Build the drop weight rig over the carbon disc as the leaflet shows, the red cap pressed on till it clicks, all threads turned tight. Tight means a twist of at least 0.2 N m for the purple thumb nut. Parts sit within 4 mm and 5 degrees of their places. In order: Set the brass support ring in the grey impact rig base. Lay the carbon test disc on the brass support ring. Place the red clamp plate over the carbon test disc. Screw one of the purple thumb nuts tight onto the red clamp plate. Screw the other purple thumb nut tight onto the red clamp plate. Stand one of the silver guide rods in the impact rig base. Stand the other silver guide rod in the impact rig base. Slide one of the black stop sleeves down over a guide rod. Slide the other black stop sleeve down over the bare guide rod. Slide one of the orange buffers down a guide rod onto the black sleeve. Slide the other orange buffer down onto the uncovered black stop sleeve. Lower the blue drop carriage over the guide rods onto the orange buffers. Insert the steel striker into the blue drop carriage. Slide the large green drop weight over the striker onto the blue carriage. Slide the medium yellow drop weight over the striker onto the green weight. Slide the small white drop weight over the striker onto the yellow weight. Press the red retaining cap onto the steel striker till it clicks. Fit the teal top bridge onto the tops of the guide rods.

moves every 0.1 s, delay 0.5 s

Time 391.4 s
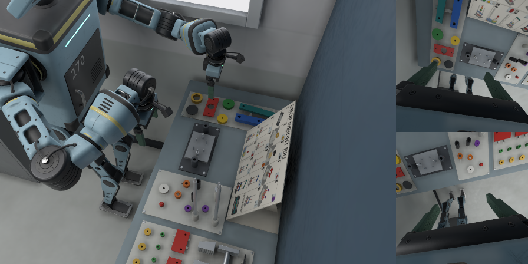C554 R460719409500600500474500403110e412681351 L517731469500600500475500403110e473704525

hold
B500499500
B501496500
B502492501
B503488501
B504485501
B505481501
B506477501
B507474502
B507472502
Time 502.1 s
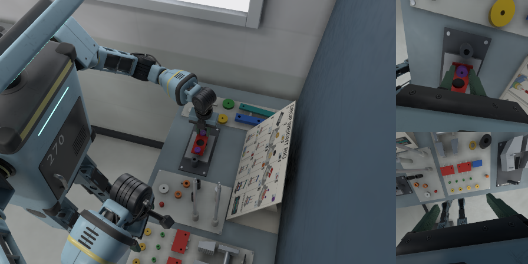C554 R464719326500600500478500403110e418681267 L507783451500600500599500484032e444731495

L500500500500556499500
L501500500500556499500
L501500500500556500500
L501500500500556500500
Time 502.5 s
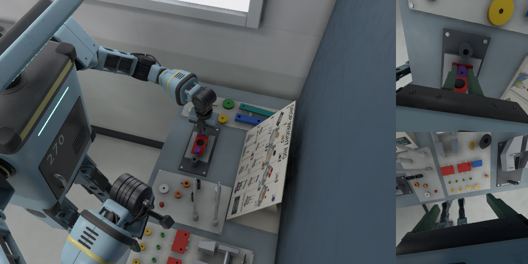C554 R464719326500600499478500403110e418681267 L507783451500600500591500459024e445730496

L501500500500556500500
L501500499500555500500
L501500499500555499500
L501500499500555499500e505489504
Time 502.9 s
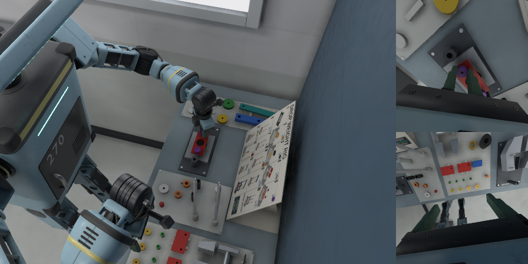C554 R464719326500600499478500403110e418681267 L506783451500600500533500406023e447724499

L501500499500556500500
L500500499500556500500
L500500499500554499500
L500500499500542499500
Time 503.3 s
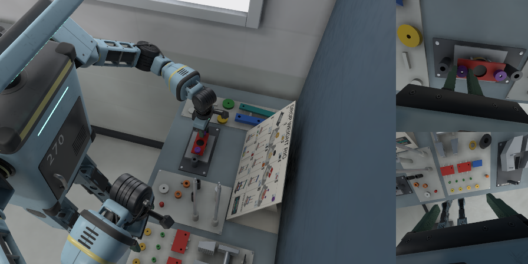C554 R464719326500600499478500402110e418681267 L506783451499600500453500412023e449720501

L500500499500532500500
L500500499500526500500
L500500499500525500500
L500500499500524499500
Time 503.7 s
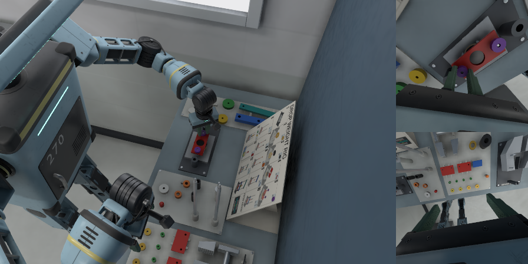C554 R464719326500600499478500403110e418681267 L507783451499600500401500484023e451716503

L500500499500524499500
L500500499500525500500
L500500499500525500500
L500500499499525500500
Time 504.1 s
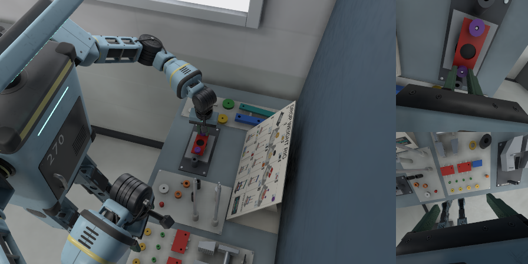C554 R464719326500600499478500403110e418681267 L507783451499600501405499530023e452714503

L500500499499525500500
L500500499500525500500
L500500499500524500500
L500500499500518500500
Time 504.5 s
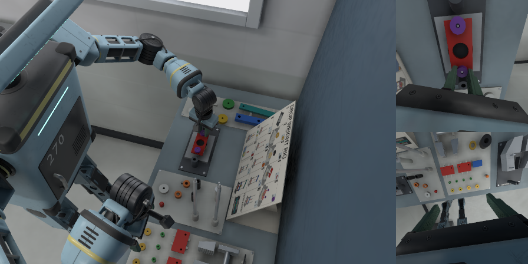C554 R464719326500600499478500402110e418681267 L507783451500600501419499559023e453713503

L500500500500494500500
hold
L500500500500493500500
hold
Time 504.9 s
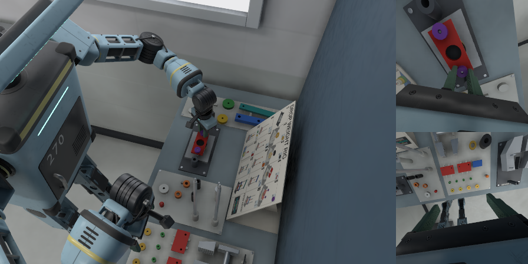C554 R464719326500600499478500403110e418681267 L507783451500600501449499586023e453712503

hold
L500500500500498500510
hold
hold
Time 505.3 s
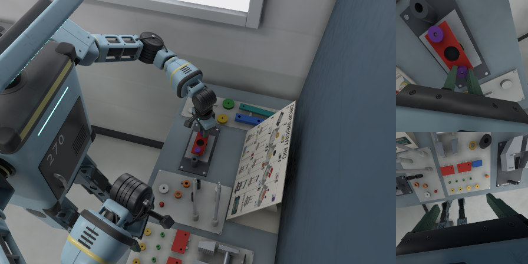C554 R464719326500600499478500403110e418681267 L507783451500600501449499586023e453712503

L500500500500500500500
L500498499
L500492498500499501500
L499488494499497502500
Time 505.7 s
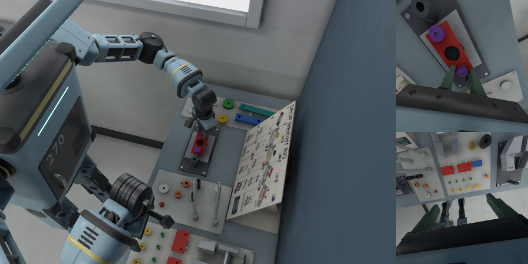C554 R464719326500600499478500403110e418681267 L507783451500600501448499585033e453712503

L497488487497493504500
L494490479495490506500
L493490472494488508500
L493490467493486509493
L494491464492485509500
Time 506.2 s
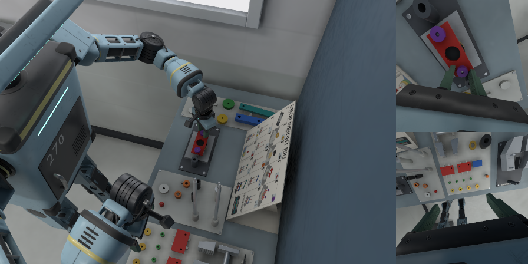C554 R464719326500600499478500403110e418681267 L507782450499600501447499585033e453712503

L494492462492485508500
L495494458491486507500
L496494454491486507500
L497495450490485506500
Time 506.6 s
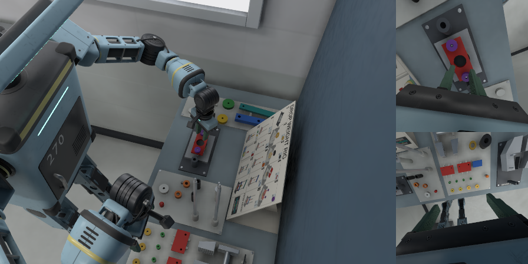C554 R464719326500600499478500403110e418681267 L504777440490599492434499575033e456713498

L497497447490485506500e505510477
L498499446490485505500
L499500446490486504500
L498502447489486504500
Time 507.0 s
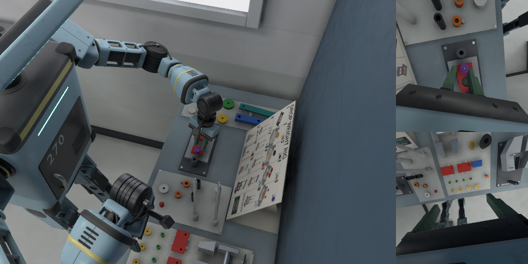C554 R464719326500600499478500403110e418681267 L502774426483596479421499561026e458716492

L497504450489485504500
L498505454488485503500
L499505459489486502500
L499505466490487501500
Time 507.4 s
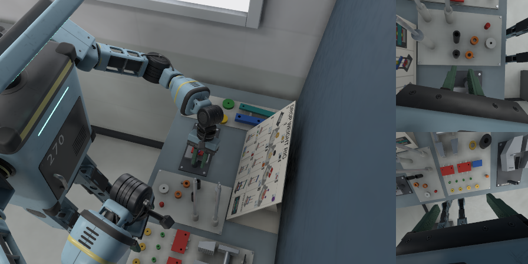C554 R464719326500600499478499402110e418681267 L501773401481589459408499540026e460722479

L499504473491488500500
L500502482493491500500
L500501490495495500500
hold
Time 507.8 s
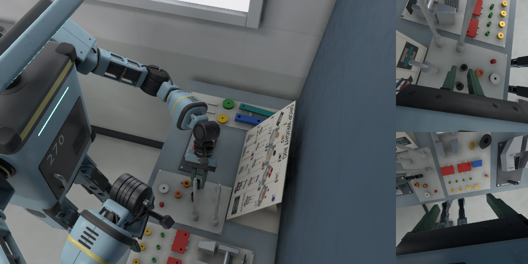C554 R464719326500600499478500403110e418681267 L500774382487582444402499522026e459728472

L500500499
hold
hold
hold
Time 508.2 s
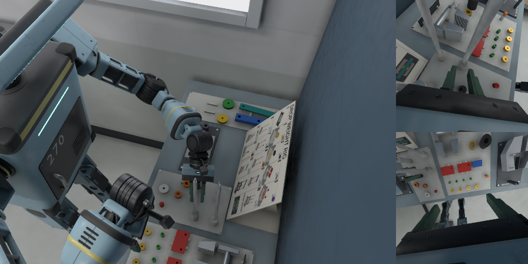C554 R464719326500600499478500403110e418681267 L500776370496573432400499505026e455733467

L499501496
L497502490500501500500
L496504484
L498505482
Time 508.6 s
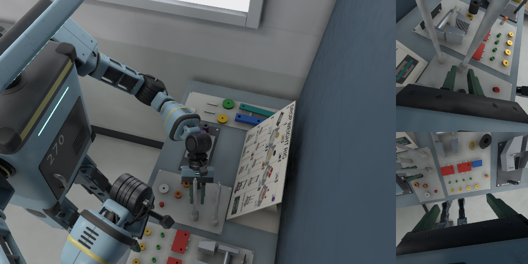C554 R464719326500600500478500403110e418681267 L500776368497572431400500504026e454734467

L499504485
L500502490
L500502495
hold
hold
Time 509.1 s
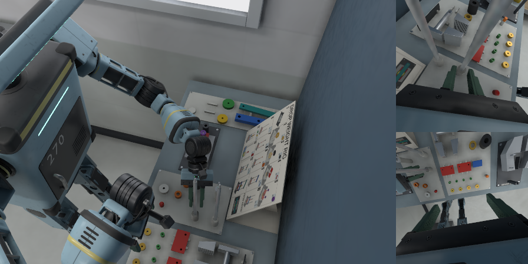C554 R464719326500600499478500403110e418681267 L499776365497572431400500505026e454734464

L500500500500500500474
hold
hold
hold
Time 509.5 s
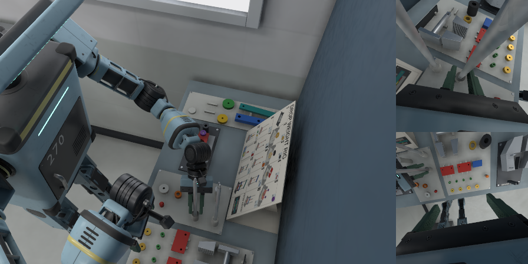C554 R464719326500600499478500403110e418681267 L499778360497572431400500505026e455734460

L501498501
L501491501
L501481500
L501471500
